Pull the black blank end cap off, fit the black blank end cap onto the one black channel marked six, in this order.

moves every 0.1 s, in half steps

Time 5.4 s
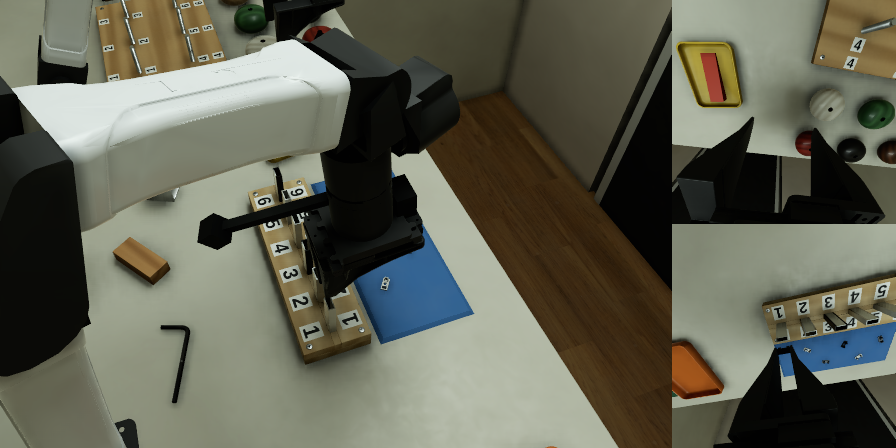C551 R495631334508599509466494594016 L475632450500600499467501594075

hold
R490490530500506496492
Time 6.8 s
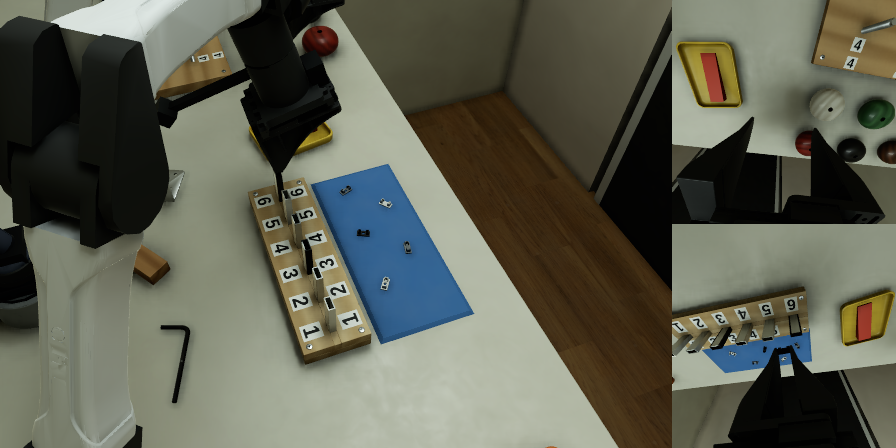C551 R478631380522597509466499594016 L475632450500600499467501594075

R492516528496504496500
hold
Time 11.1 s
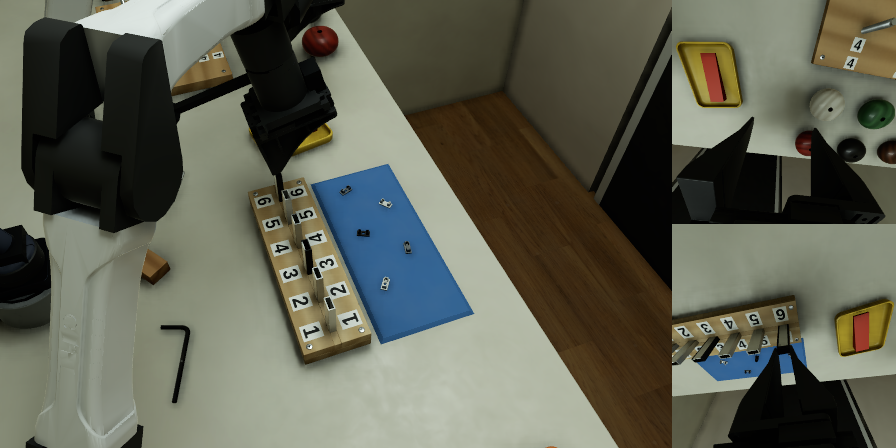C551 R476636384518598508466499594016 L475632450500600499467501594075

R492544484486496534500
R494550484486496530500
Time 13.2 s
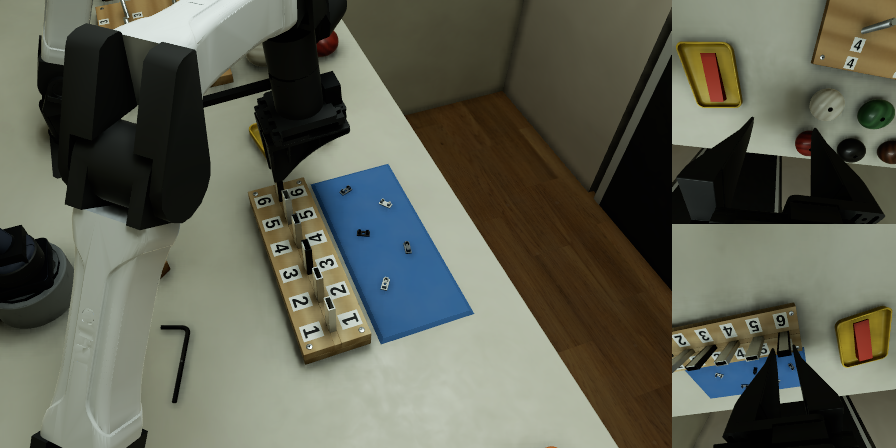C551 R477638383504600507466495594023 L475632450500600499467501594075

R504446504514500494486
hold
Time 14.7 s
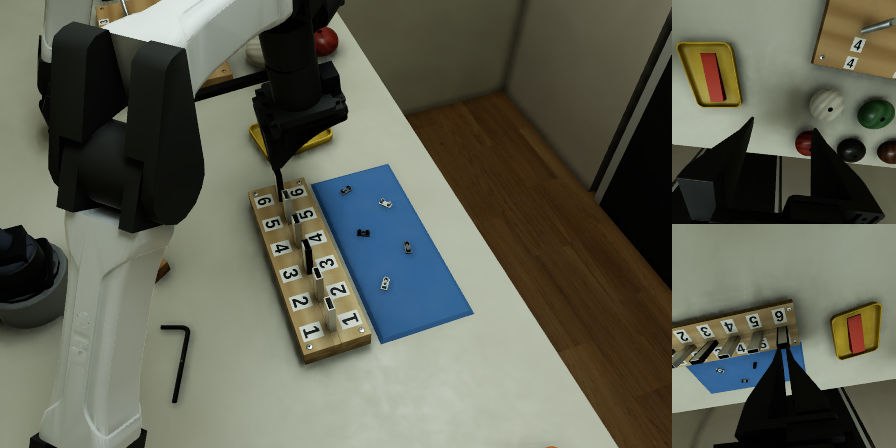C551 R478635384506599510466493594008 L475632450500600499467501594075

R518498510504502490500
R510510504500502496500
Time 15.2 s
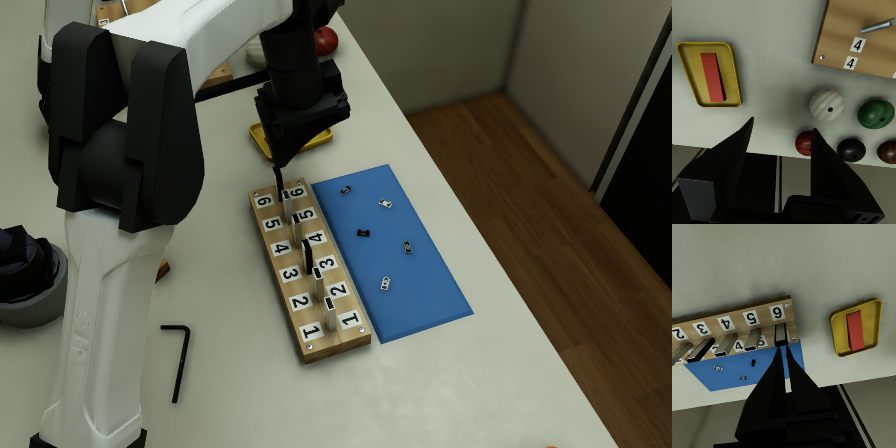C551 R479635384508599511466493594008 L475632450500600499467501594075

R500554486482500504500
R502564480478500502500
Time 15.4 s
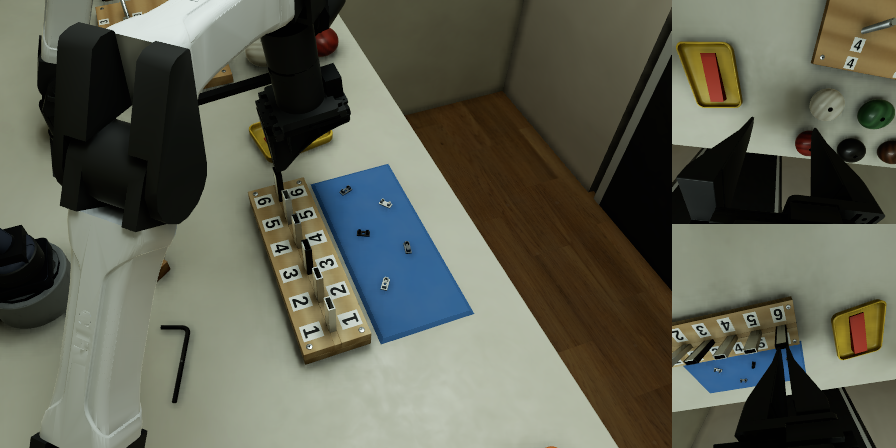C551 R478637384507599509466494594008 L475632450500600499467501594075

R502570476476500502500
R502580472474500502500
R504582470472500502500
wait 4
R502554482482500502500
R500528490490500500500
R496502488492500502500
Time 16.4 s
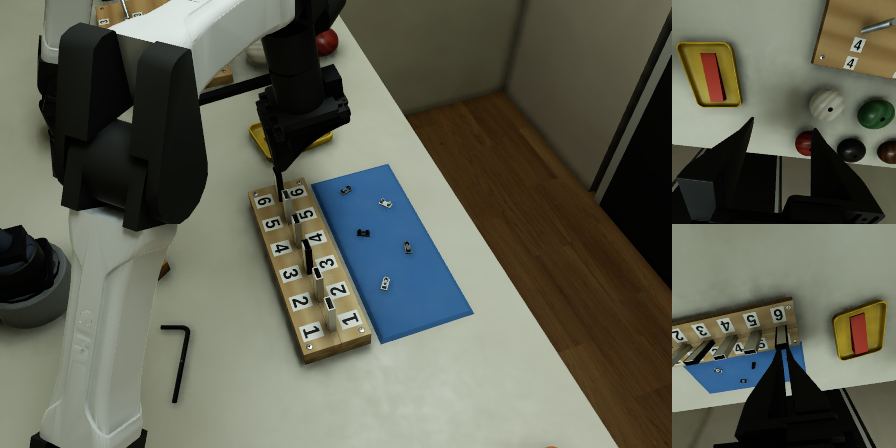C551 R478637384507599508466494594008 L475632450500600499467501594075

R494476482492500502522
R492444462
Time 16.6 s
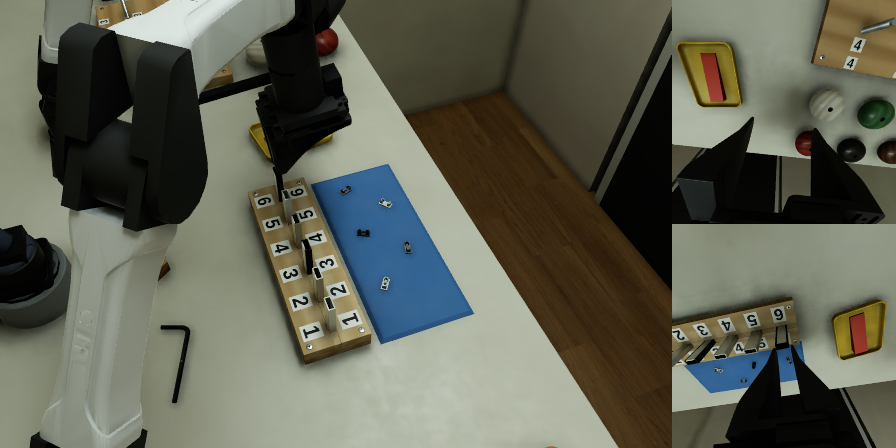C551 R478636383507599508466495594029 L475632450500600499467501594075

R488418442494500500540
R488410436498498500530
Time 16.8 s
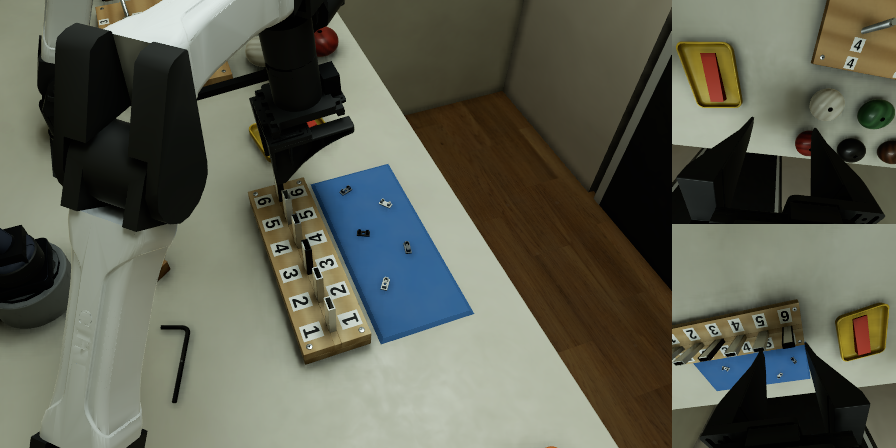C551 R477633381505600505466497594059 L475632450500600499467501594075

R488404438502498498523
R494406454508498494500
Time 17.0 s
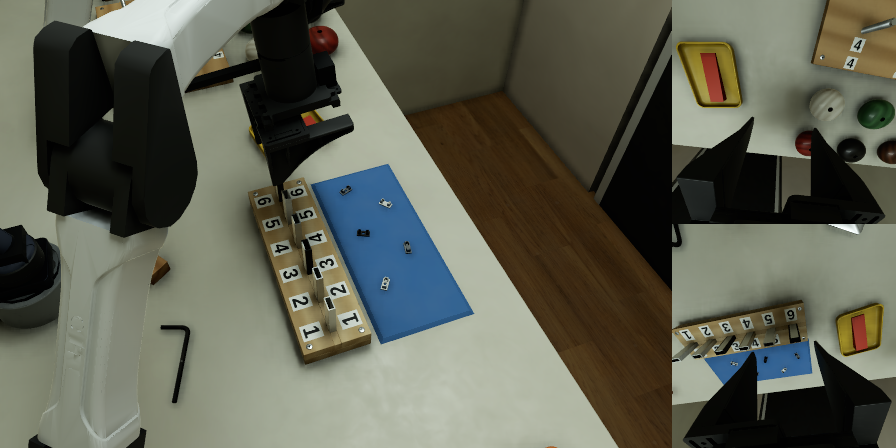C551 R476627378506600507466495594075 L475632450500600499467501594075

R500424470510500494500
R502452482
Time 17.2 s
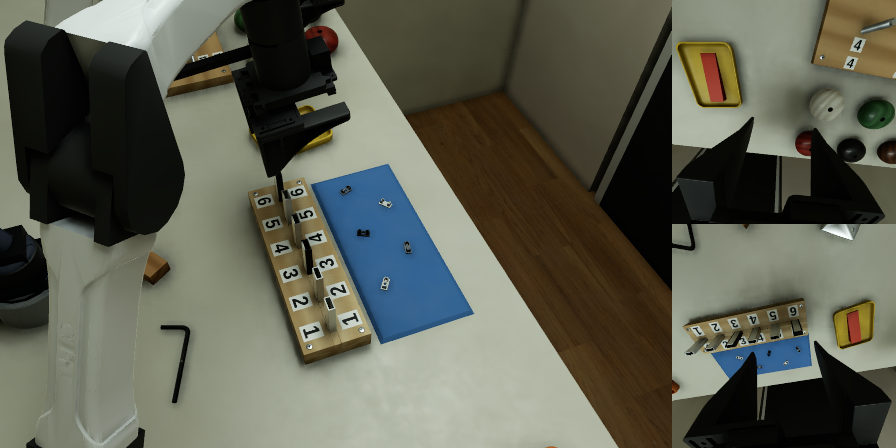C551 R476622376507599509466494594075 L475632450500600499467501594075

hold
hold
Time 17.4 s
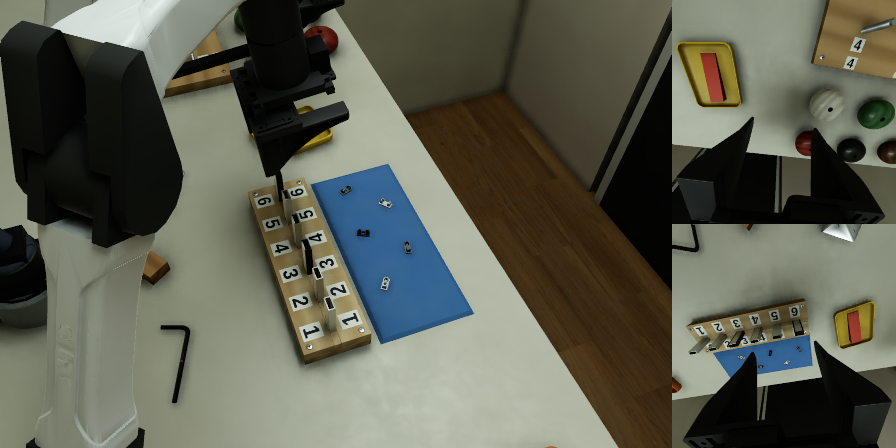C551 R476621375507599509466494594075 L475632450500600499467501594075

hold
hold
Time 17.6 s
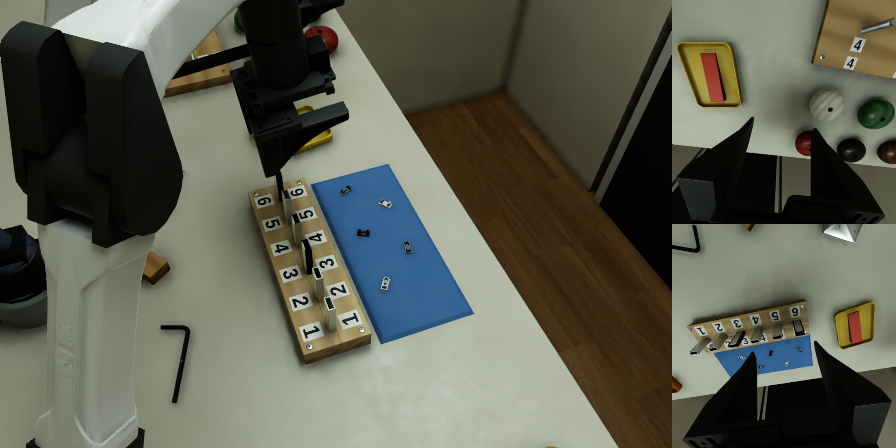C551 R475621375507599509466494594075 L475632450500600499467501594075

hold
hold
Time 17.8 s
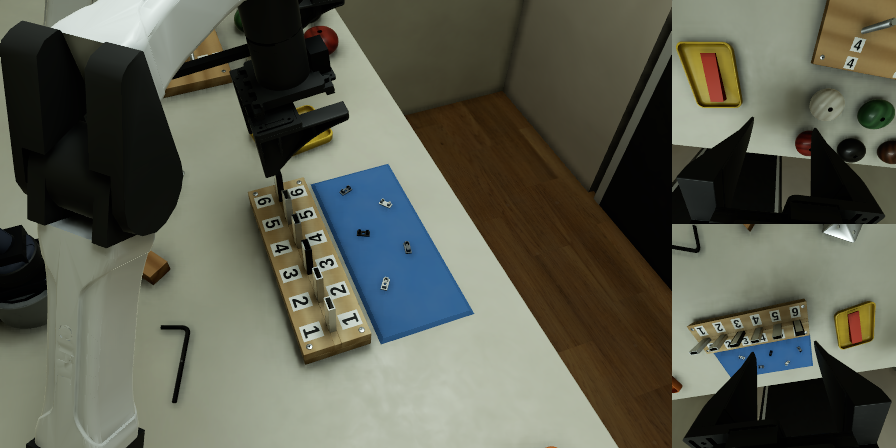C551 R475621375507599508466494594075 L475632450500600499467501594075

hold
hold
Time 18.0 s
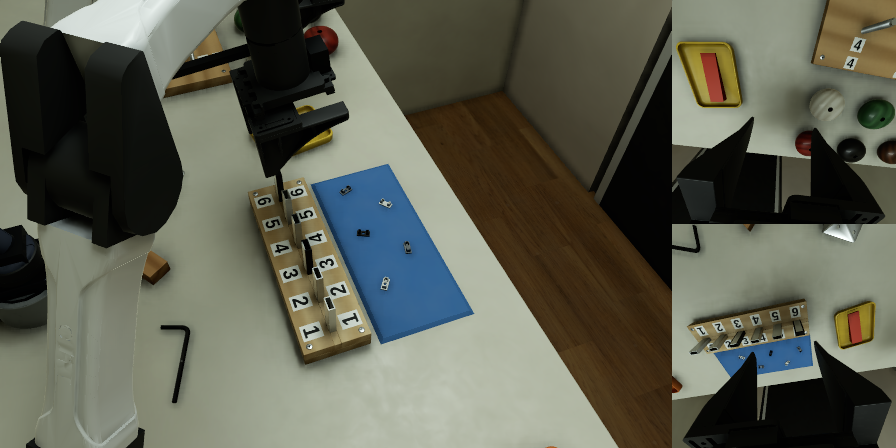C551 R475621375507599508466494594075 L475632450500600499467501594075

hold
hold
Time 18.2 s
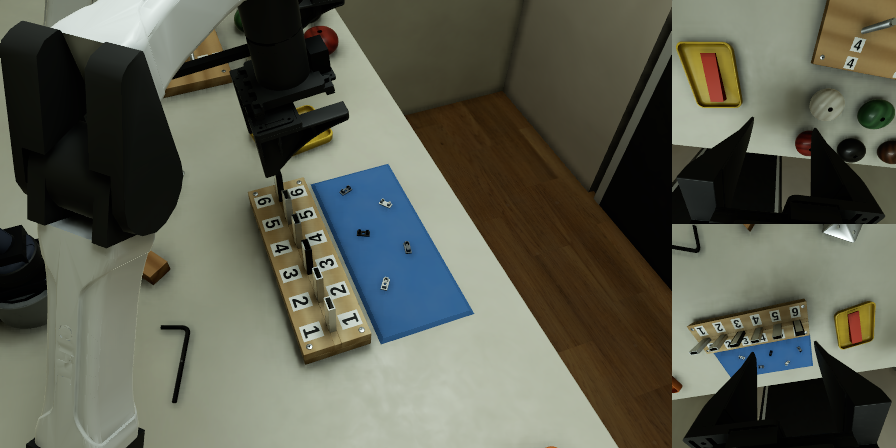C551 R475621375507599508466494594075 L475632450500600499467501594075

done
